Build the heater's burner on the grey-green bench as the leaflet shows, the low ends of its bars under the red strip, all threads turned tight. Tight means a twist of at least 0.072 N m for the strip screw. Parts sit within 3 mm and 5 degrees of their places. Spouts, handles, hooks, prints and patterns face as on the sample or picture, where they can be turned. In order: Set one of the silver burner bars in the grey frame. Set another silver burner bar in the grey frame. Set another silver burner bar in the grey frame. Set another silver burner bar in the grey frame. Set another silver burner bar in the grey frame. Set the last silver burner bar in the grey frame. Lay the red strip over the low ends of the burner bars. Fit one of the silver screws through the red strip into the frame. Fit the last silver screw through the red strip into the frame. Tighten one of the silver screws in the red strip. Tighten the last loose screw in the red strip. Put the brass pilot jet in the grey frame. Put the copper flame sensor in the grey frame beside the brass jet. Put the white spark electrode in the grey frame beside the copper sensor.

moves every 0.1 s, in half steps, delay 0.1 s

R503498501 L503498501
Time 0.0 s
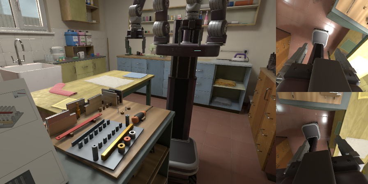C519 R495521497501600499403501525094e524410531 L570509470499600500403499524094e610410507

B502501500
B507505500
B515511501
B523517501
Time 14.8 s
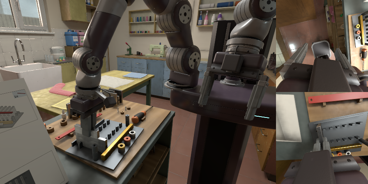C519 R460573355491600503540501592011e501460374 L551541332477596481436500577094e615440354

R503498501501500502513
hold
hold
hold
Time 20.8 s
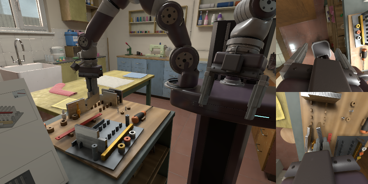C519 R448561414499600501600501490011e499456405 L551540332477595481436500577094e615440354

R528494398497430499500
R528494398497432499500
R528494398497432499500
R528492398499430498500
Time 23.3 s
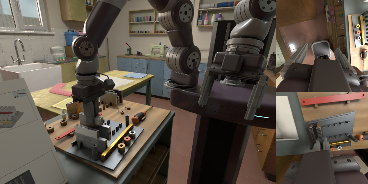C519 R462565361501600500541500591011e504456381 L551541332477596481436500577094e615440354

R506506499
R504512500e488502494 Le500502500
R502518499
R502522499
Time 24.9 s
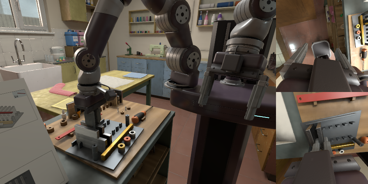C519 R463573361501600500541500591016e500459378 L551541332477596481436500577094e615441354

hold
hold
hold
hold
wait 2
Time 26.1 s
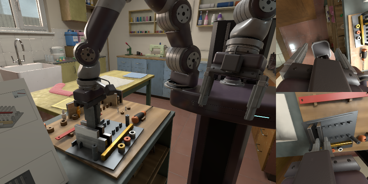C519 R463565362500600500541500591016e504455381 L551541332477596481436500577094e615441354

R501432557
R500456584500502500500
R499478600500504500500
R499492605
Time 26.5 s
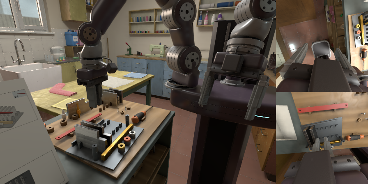C519 R462555375499600499542501591016e510450388 L551541332477596481436500577094e615441354

R500498606502502499500
R500498606502504499500
R500498606
R500498606502504499500
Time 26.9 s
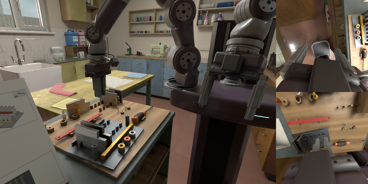C519 R461555400500600499544501590016e511448400 L551541332477596481436500577094e615441354

R500498606
R500498606
R497500606503504501500
R497500606
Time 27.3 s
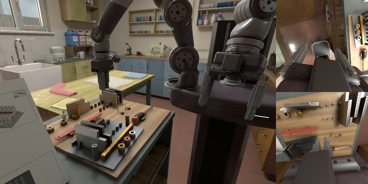C519 R460555422500600498546502589016e509449410 L551540332477596481436500577094e615441354

R500500606
R499504605502502499500
R499524589502504499500
R498546570
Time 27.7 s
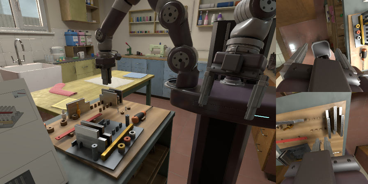C519 R459556442500600498548502588016e507452417 L551540332477595481436500577094e615441354

R499552540
R502544517
R502524504
hold
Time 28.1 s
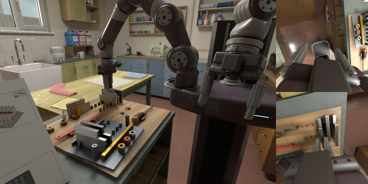C519 R459566449500600499548501588016e501458425 L551540332477595481436500577094e615441354

hold
hold
hold
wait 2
R501498497
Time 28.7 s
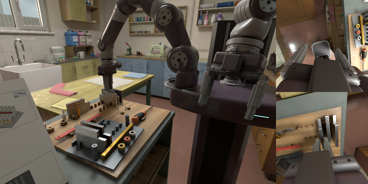C519 R459566449500600499548501588016e501458425 L551540332477595481436500577094e615441354

hold
hold
hold
R501516497
R499534498501502502500
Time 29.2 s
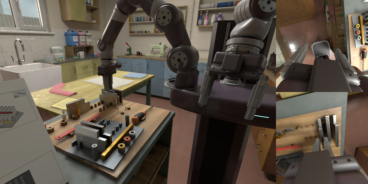C519 R459567449500600499548501588016e500459425 L551540332477595481436500577094e615441354

R499542498
R501538497
R502522499
R504506498
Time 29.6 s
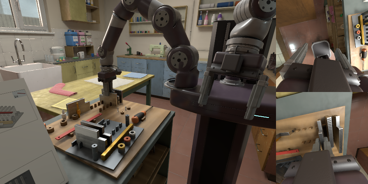C519 R459575449499600500549501587016e497463427 L551540332477595481436500577094e615441354

hold
R502498499500500500484
hold
hold
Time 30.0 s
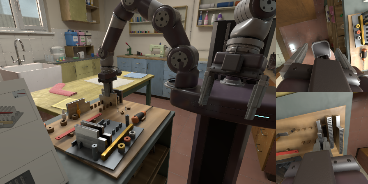C519 R459575449499600500549501587011e497463427 L551540332477595481436500577094e615441354

R501498497
hold
hold
R501478497
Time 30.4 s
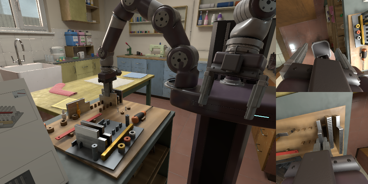C519 R459575449500600500549500587011e497463427 L551540332477595481436500577094e615441354

R501456497
R503430492498492501500
R504416485500482500500
R503428465500460500500
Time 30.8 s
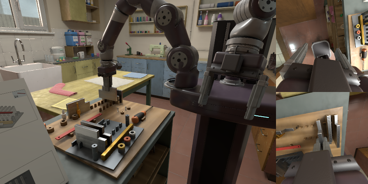C519 R459563448499600500544501590011e503456423 L551540332477595481436500577094e615441354

R505454446500440500500
R505480437500430500500
R505494436500428500500
R505500436499428498500
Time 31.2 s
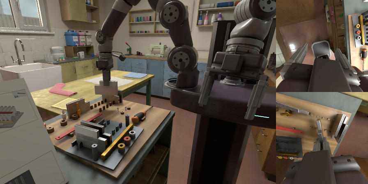C519 R460557435499600500497500600011e507452415 L551540332477595481436500577094e615441354

R505500437499428498500
R507500437500428500500
R507500437500430500500
R505500437500430500500
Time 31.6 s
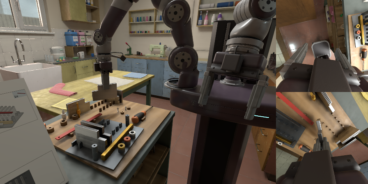C519 R461557422499600500447499585011e509450409 L551540332477595481436500577094e615441354

R505500437498428501500
R505500436498428501500
R505502437500428500500
R505500437500428500500
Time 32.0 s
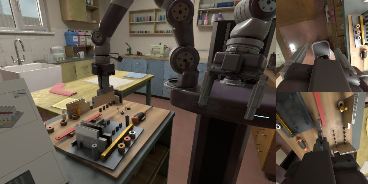C519 R462558409499600500412499547011e510449404 L551540332477595481436500577094e615441354

R505500437500428500500
R505500437500430500500
R505500437500430500500
R505500436497428499500
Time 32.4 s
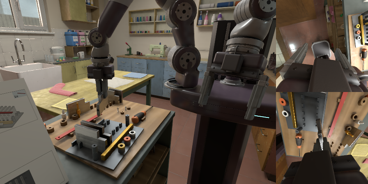C519 R463558395499600501400499496011e510449398 L551540332477595481436500577094e615441354

R505500436497428499500
R505500437500428500500
R505500437500428500500
R505500437500428500500
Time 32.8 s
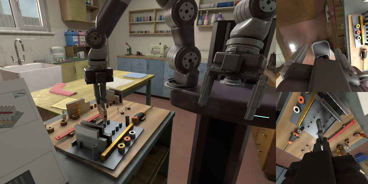C519 R464559382499600500416500446011e510450392 L551540332477595481436500577094e615441354

R504500438498430501500
R503506441498432501500
R504516445500438500500
R502526463500460500500
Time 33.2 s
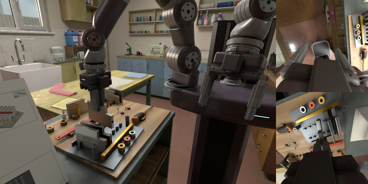C519 R465561369499600500452500412011e509451386 L551540332477595481436500577094e615441354

R503532483498482501500
R503522496
hold
hold
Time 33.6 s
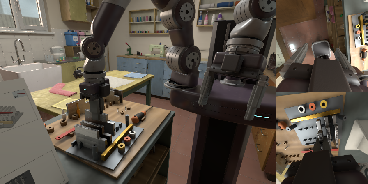C519 R465566367499600499459499409011e506454384 L551541332477596481436500577094e615441354

hold
hold
R504500500499500498500
R506502499
R504508500499500498500
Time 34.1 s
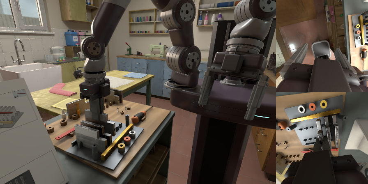C519 R465566367500600499459499409011e506454384 L551541332477596481436500577094e615441354

R504512500
R502518499
R502522499
R502524499
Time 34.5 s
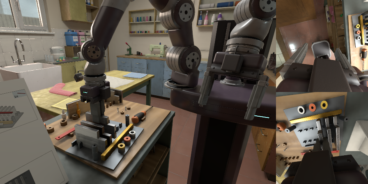C519 R465569367500600499459499409011e503456383 L551540332477596481436500577094e615441354

R504522500
R504512500
hold
hold
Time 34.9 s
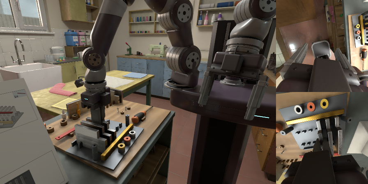C519 R465573367500600499459499409011e501458382 L551540332477596481436500577094e615441354

R503498501500500500510
R503498501500500500505
hold
hold
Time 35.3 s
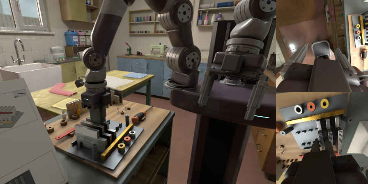C519 R465573367500600499459499409016e501458382 L551541332477596481436500577094e615441354

R502498499
hold
hold
hold
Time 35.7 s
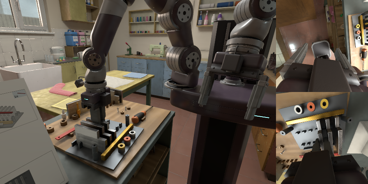C519 R465573367500600499459499409016e501458382 L551541332477596481436500577094e615441354

hold
hold
hold
hold
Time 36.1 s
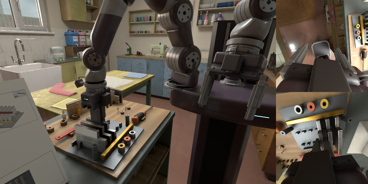C519 R465573367500600499459499409016e501458382 L551541332477596481436500577094e615441354

hold
hold
R503478501
R501454502500502500500
R494428512500512500500
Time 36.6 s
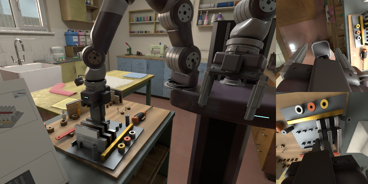C519 R465569367500600499459499409016e504455383 L551541332477596481436500577094e615441354

R483418526500524500504
R468438549498546501500
R454470566497566499500
R447494574497574499500
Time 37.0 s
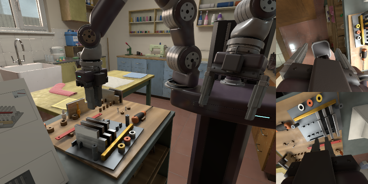C519 R459557376499600497433497426020e507451390 L551540332477595481436500577094e615441354

R445504575497576499500
R447506574496576502500
R448506576496576502500
R448506576498576501500
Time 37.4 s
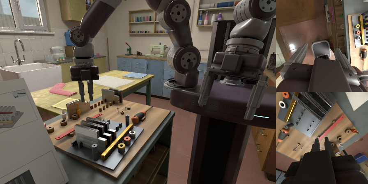C519 R447558392498600494404496472020e500454398 L551541332477596481436500577094e615441354

R448508576497576499500
R446508577496576500500
R446508577496576500500
R449510573495574498500
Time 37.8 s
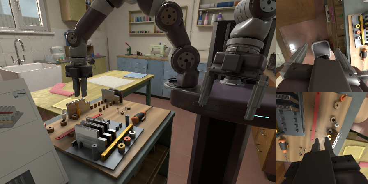C519 R435560408496600492404498527020e492460406 L551540332477595481436500577094e615441354

R452514567495568498500
R467524547497548499500
R484532523500524500500
R495524509501510502500
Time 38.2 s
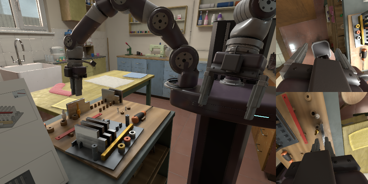C519 R427565418495599491419501558020e486467411 L551540332477595481436500577094e615441354

hold
hold
hold
hold
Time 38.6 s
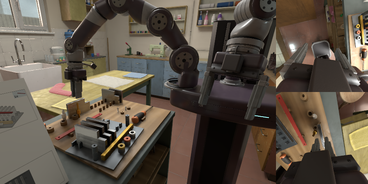C519 R427566418494599491420501560020e486467412 L551540332477595481436500577094e615441354

R501516497500494500500
R498534496501492502500
R498542496501494502500
R499536498
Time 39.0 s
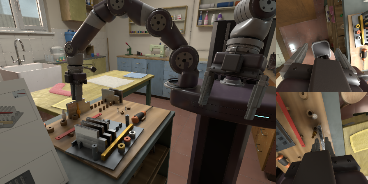C519 R427572418494599491417500556020e483471412 L551540332477595481436500577094e615441354

R502522499
hold
hold
R503496501500500500480
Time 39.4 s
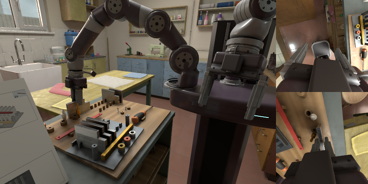C519 R427575418494599491417500556020e482472412 L551540332477595481436500577094e615441354

hold
R502498499
hold
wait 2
R502480499
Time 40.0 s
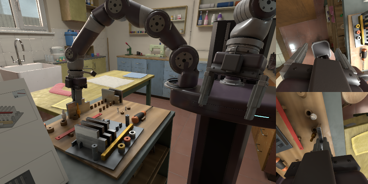C519 R427575418494599491417500556011e482472412 L551540332477595481436500577094e615441354

R503458501
R503432501
R503414501
R504402498500502500500
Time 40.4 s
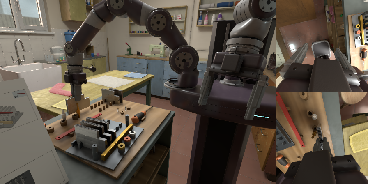C519 R427565418494599491417500556011e487466411 L551541332477596481436500577094e615441354

R510402493500508500500
R528424471499526498500
R548456448501546497500
R561488433501558497500
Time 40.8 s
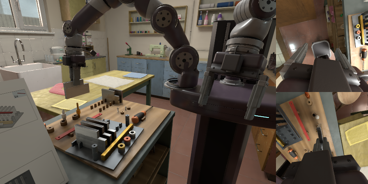C519 R429549415493599492422500563011e494459409 L551540332477596481436500577094e615441354

R567510428501562497500
R569522427499564498500
R569524427499564498500
R569524427500564500500e530480466 Le500502500
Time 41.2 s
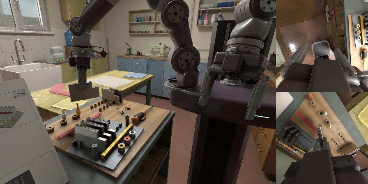C519 R442549401492600496457500590011e504452401 L551540332477596481436500577094e615441354

R569522427498564501500
R569522427498564501500
R567524428498564501500
R563530432498560501500
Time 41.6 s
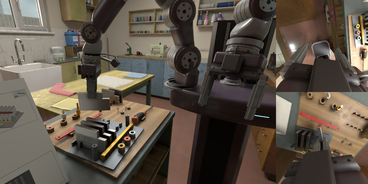C519 R458555384491600501509500600011e512448392 L551540332477595481436500577094e615441355

R555536443498550501500
R535538463498532501500
R516536483498514501500
R507522497
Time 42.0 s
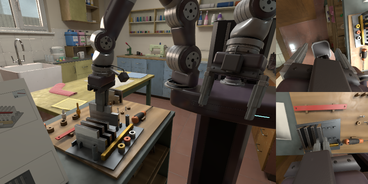C519 R467563374491600504539500592011e511450387 L551540332477595481436500577094e615441355

hold
hold
R504498498
hold
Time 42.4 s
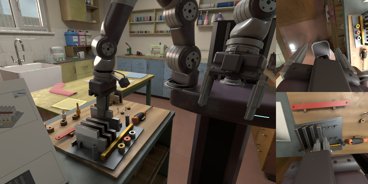C519 R468565374491600503539501592011e510451386 L551540332477596481436500577094e615441355

hold
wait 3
R503498501
R504498503
hold
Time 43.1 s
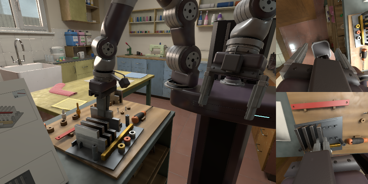C519 R468565373491600503539501592011e510451386 L551540332477596481436500577094e615441355

hold
hold
R500498500500502500500
R499502498500504500500
R499506498500504500500
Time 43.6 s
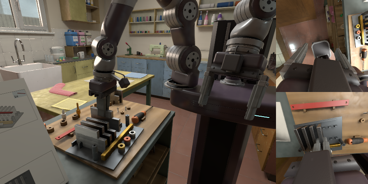C519 R468566374491600503540501591011e510451386 L551540332477596481436500577094e615441355

R502512499
R503518501
R503522501
R502522499
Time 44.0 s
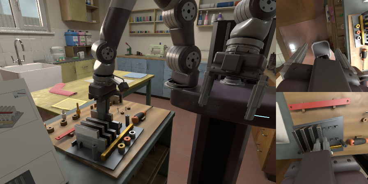C519 R467569374491600504541500591011e508453385 L551540332477596481436500577094e615441354

R504520498
R504512498
R503502501
R503498501
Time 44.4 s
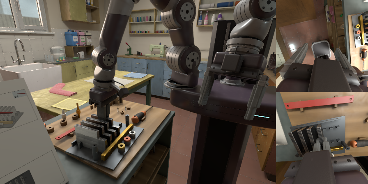C519 R467573374491600503541500591011e505455384 L551541332477596481436500577094e615441355

hold
R502498499500500500510
R502498499500500500505
hold
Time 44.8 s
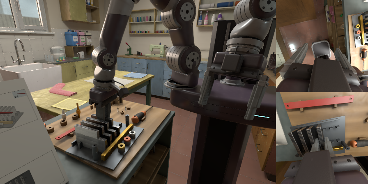C519 R467573374491600503541500591017e505455384 L551541332477596481436500577094e615441355

R503498501
hold
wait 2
R502480499
R501458502
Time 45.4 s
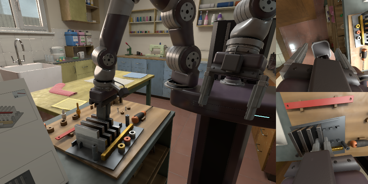C519 R468573374491600503541500591016e506454385 L551541332477596481436500577094e615441355

R502432504
R503416510
R499416534
R495432560501502497500
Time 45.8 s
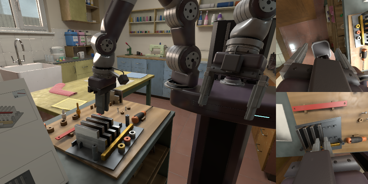C519 R467560374491600503541501591016e514449388 L551541332477596481436500577094e615441354

R493462583500504496500
R493490597500504496500
R493506601500504496500
R494512603
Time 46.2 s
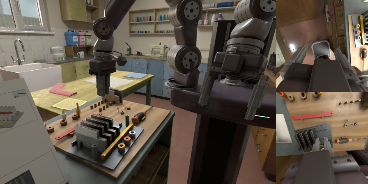C519 R465551393493600502543501590016e518445398 L551540332477596481436500577094e615441354

R494514603501502497500
R494514603501504497500
R494514603500504496500
R492514604
